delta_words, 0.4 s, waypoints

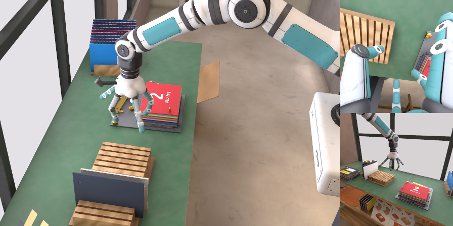R -80 905 1167, 2 100 -1, 77 -1 64, 86, tips 0 -58 147, 113 -36 129, 28 39 147, -28 39 147, -112 -36 130. Base. Camera 1076, 4 61 79, 100 -6 0

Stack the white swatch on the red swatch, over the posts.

R left 40 up 20 near 110 ccw 21 tipleft 1 close 34t500516500i500500500m489485500r511485500l499500500 B499501500
